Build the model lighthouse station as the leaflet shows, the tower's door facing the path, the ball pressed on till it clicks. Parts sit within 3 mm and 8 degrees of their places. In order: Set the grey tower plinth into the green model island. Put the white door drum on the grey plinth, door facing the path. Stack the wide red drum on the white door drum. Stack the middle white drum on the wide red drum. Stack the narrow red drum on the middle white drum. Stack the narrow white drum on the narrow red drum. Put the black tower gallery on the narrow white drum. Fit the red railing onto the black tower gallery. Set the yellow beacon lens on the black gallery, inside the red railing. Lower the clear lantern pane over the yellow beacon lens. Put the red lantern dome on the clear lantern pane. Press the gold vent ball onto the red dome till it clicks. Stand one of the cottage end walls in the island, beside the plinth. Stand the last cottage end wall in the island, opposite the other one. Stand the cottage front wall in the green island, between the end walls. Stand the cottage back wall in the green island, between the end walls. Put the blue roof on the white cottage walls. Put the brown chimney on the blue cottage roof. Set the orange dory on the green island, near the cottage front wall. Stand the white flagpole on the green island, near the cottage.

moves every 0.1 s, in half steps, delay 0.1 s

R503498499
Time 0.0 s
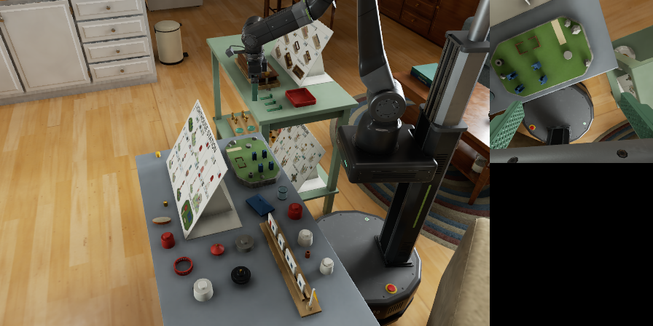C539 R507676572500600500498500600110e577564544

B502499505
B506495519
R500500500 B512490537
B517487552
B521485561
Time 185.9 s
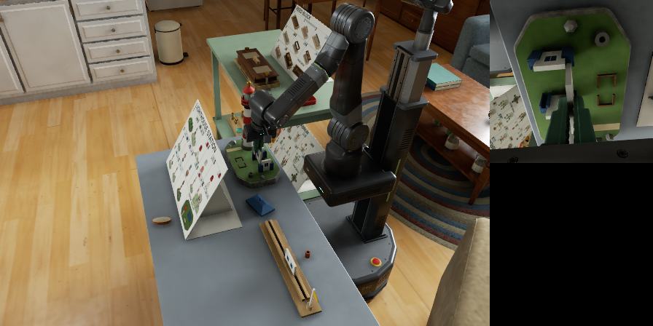C539 R510721540494598520405500469005e581604550

R500510500
R502510501
R502512501
R500512500
R500510500
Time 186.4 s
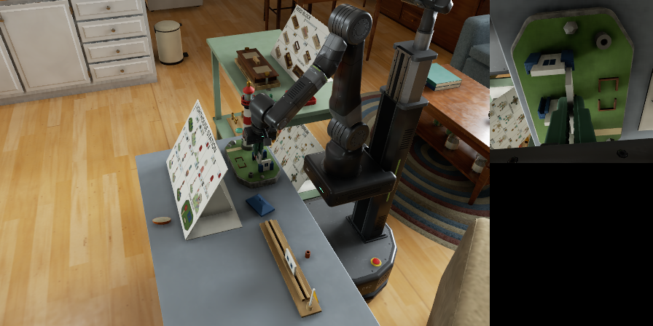C539 R510724540493598519405500469005e579604549

R502510501
R502510501
R500512500
R500512500
R500510500
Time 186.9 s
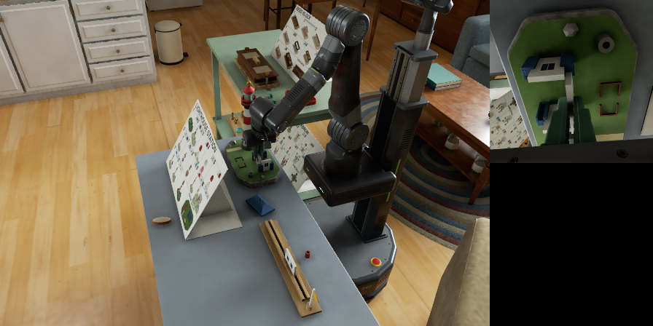C539 R510727540493598519405500469005e576605547

R502510501
hold
R500502500
hold
hold
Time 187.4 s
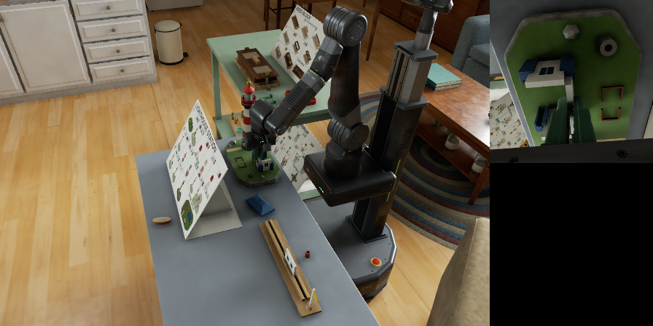C539 R510729540494598519405500469005e575605546

R502500501499502502513
hold
R500500500500500500500
hold
hold
R502500501
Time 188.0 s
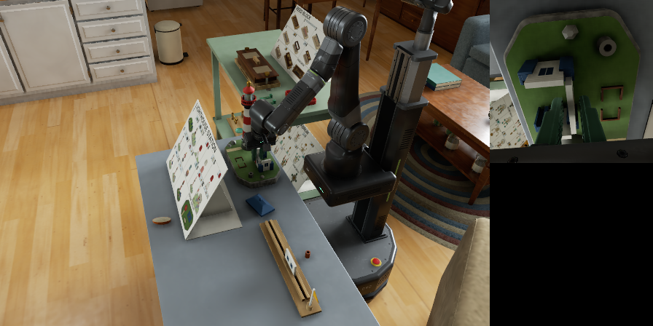C539 R509729540493598519405499469018e575605546

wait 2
R500480500
R501458498
R503436488
R506426474
R509432452
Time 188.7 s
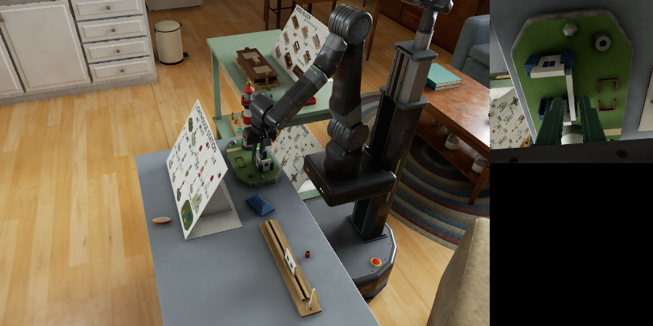C539 R510721539493598519405499469018e580604549

R510448433
R514472413498500499500
R517490401496500498500
R519504395494500498500
R519508395493500497500
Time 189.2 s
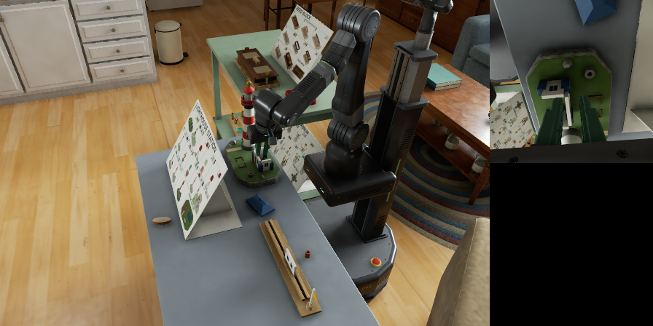C539 R513710520493598518405499469018e585604548

R522512394493500497500
R522514394493500497500
R521516396493500497500
R521518396493500497500
R521520396493500497500
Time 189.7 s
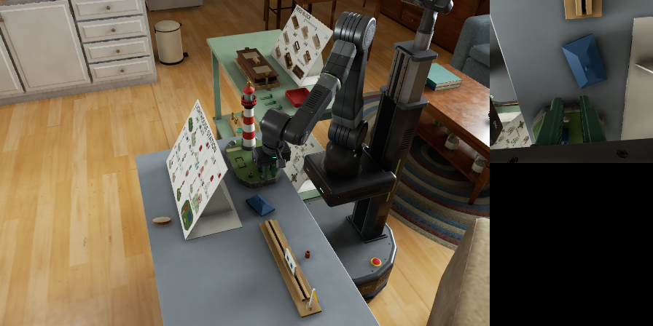C539 R519712492495599513405500469018e580606536

R521518396492500499500
R521518396492502499500
R521516396493502497500
R521516396493500497500
R521514398493500497500
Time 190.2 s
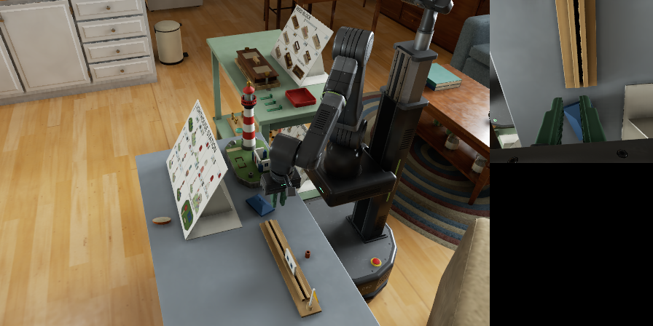C539 R524717463497600508405500470018e576612520

R521512398493500497500
R521512398492500499500
R519516402494500500500
R517518412494500498500
R513522436494500498500
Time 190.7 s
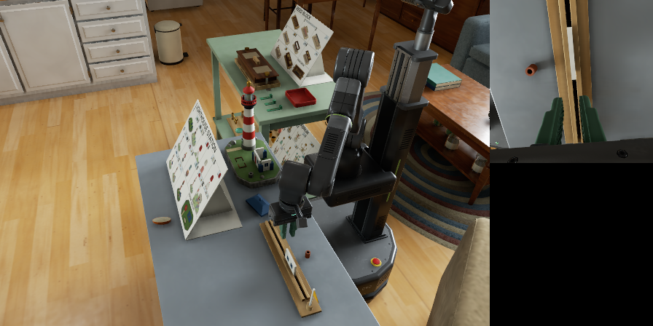C539 R530721436499600503405500470018e575620504

R507520462
R504512484
hold
hold
hold
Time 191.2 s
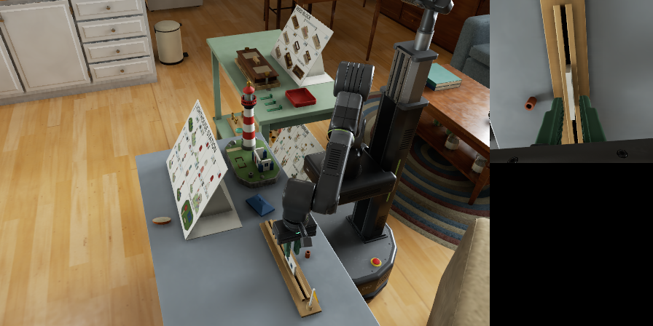C539 R532725426500600501405500470018e574625497

hold
hold
hold
R500498504
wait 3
R501518503
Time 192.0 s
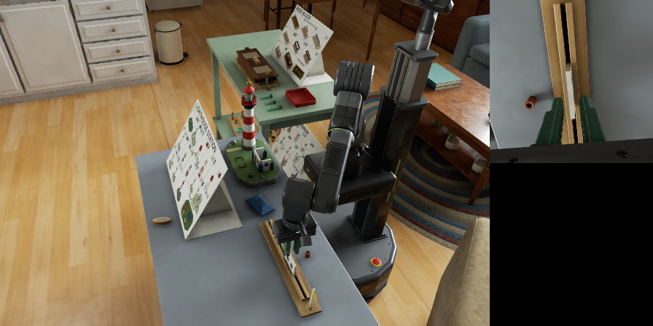C539 R532725426500600500405500470018e574625497

R501536503
R501544503
R501538503
R500522504
R501506503
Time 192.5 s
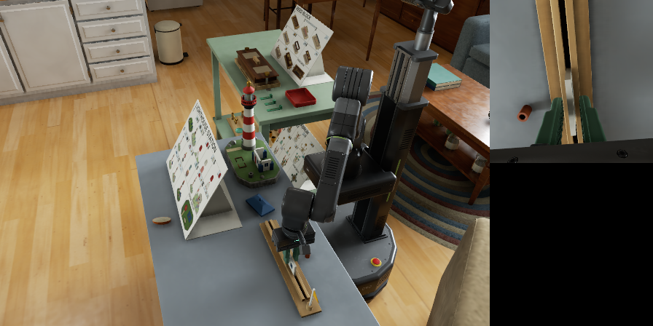C539 R532734426500600501405500470018e573627494

hold
hold
R501498503498500499482
hold
hold
hold
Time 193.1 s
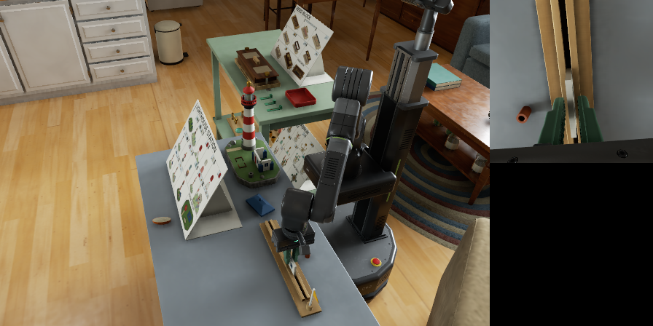C539 R532735426500600500405500470006e573627494

hold
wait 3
R500484500
R499468502500502500500
R501456509500514500500
R500454515500528500500
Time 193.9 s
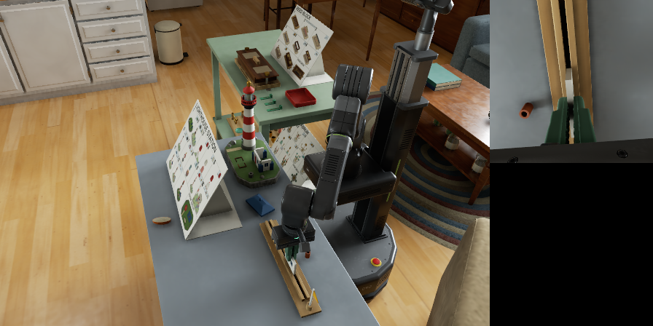C539 R532731426500600500404500472005e573626495

R499456528500534500500
R497464540500538500500
R495470548500538500500
R495478550500538500500
R496484552500540500500
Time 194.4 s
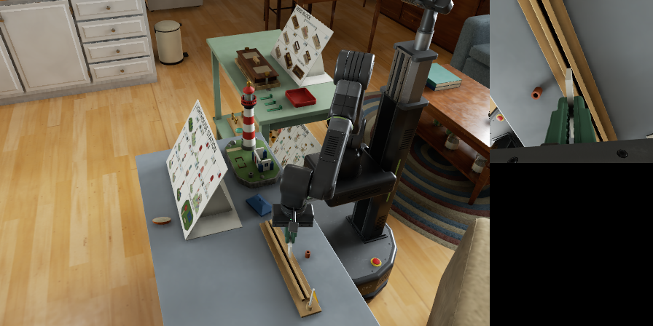C539 R531721435500600499400500505005e575620504

R497488555500540500500
R494490556500538500500
R494492556502538501500
R495492554502538501500
R497492555500538500500
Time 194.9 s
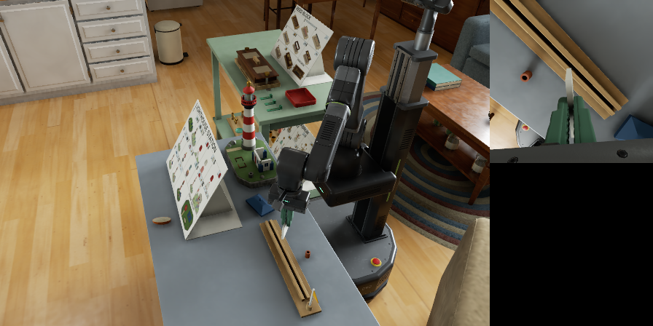C539 R529719450500600500408500540005e576614514

R496492557500538500500
R494492556500540500500
R495492554500540500500
R495494554500538500500
R495492554500538500500
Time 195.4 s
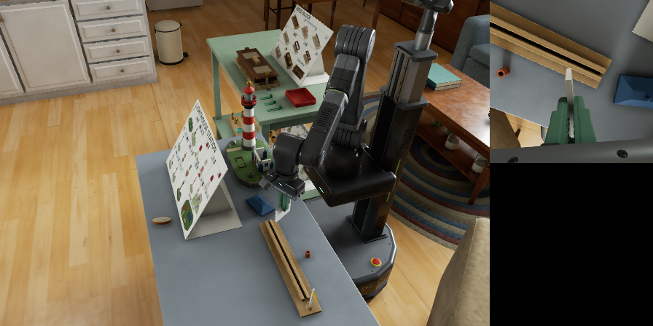C539 R528717464500600499429500570005e578610524

R494492556500538500500
R496494557500538500500
R494494556500538500500
R495494554500540500500
R495492554500540500500
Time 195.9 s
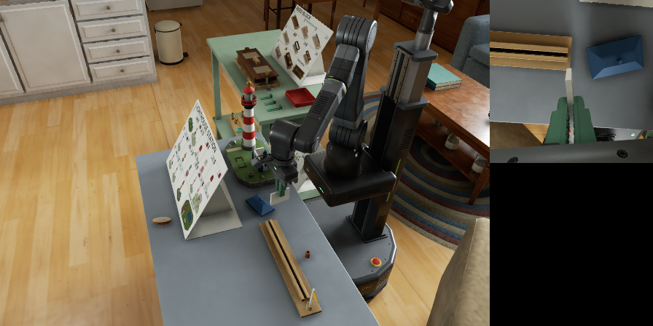C539 R526716478500600499458500591005e581607533

R497492555500538500500
R494494556500538500500
R494494556502538501500
R495494554502538501500
R495492554500538500500
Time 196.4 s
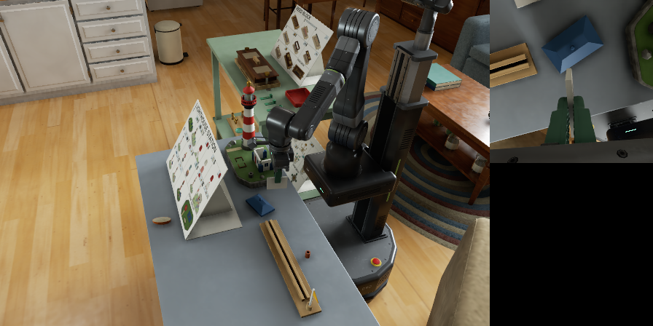C539 R525714493499600500494500600005e584605542

R495494554500540500500
R495494554500540500500
R495494554502538501500
R495492554502538501500
R495492554500538500500
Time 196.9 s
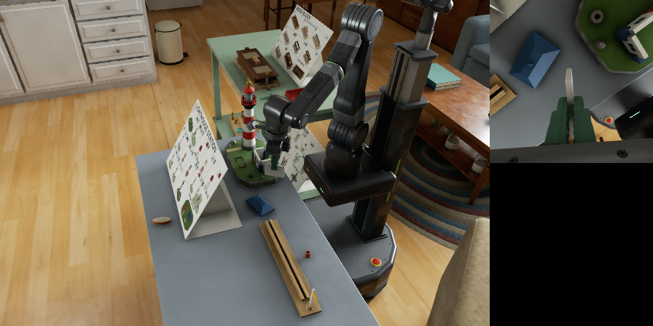C539 R523712507499600500530500595005e588603550

R497494555500538500500
R497494555500538500500
R495492554502540501500
R495492554502540501500
R495494554500538500500
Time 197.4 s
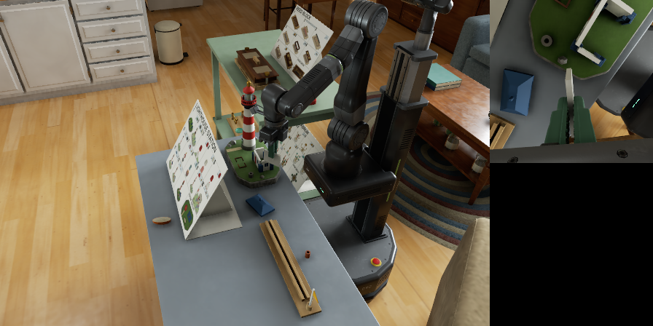C539 R522711522499600500562500578005e592603556

R495494554500538500500
R497496555502538501500
R498500553502538501500
R496506552500538500500
R495510548500536500500
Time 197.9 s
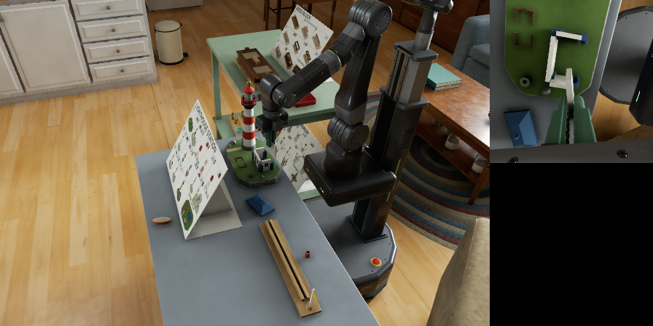C539 R521710536499600500586501552005e596602559

R497508529502524501500
R500504511
hold
hold
hold
hold
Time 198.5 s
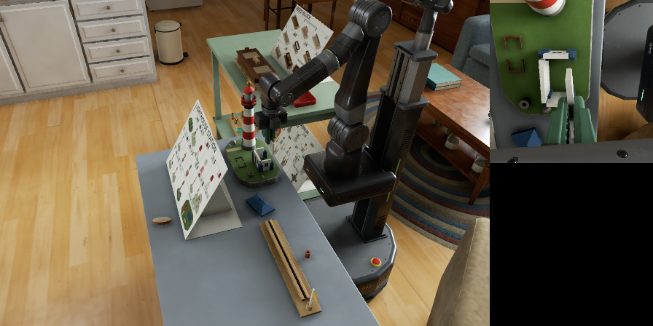C539 R521712542499600501592500539005e596602559

hold
R499500497
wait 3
R499514508500510500500
R498526514500518500500
R500520511
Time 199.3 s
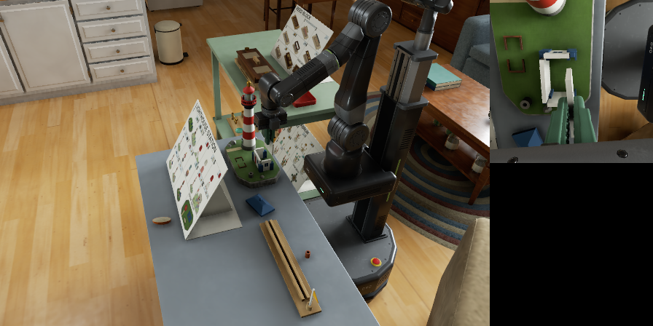C539 R520713542499600501593500536005e595602558

R500506504500504500500
R502500501
hold
hold
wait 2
R499500502498500499500
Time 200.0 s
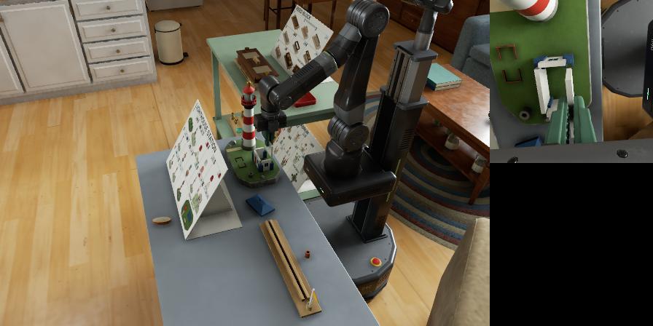C539 R520715543499600501595500531005e594603558

R499504502
R501508503498500499500
R502510501
R500512500
R500512500
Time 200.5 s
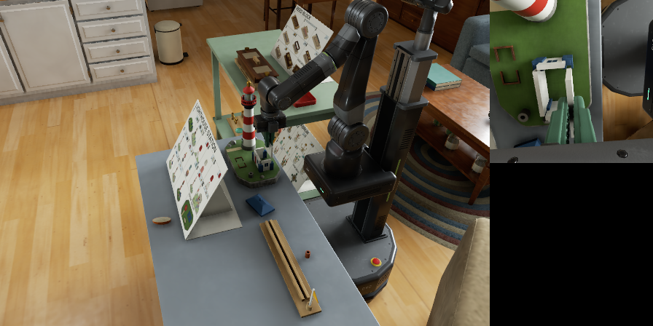C539 R520717544500600500595500531005e593603557

R500510500
R500510500
R501512498
R501512498
R502510501
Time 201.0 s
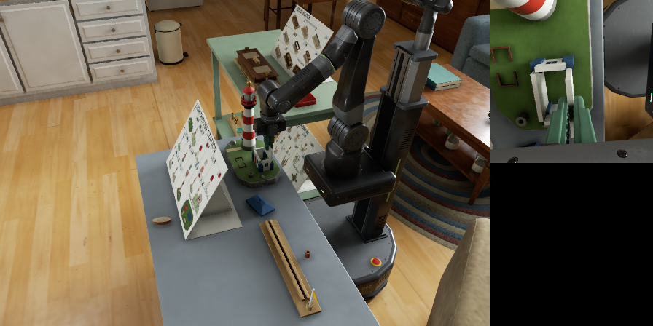C539 R520720543500600500595500531005e591603556

R502510501
R502512501
R500512500
R500510500
R502510501
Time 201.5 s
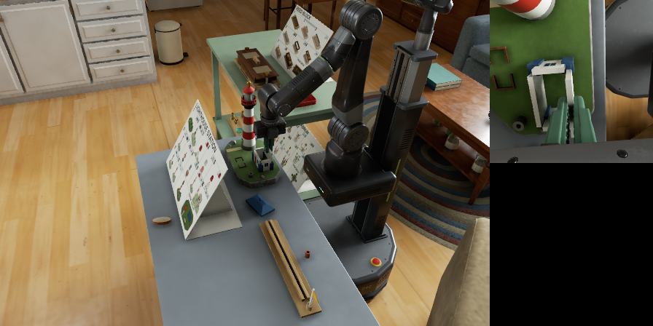C539 R520724543500600500595500531005e588603555

R502512501
R502512501
R502510501
R502510501
R500512500
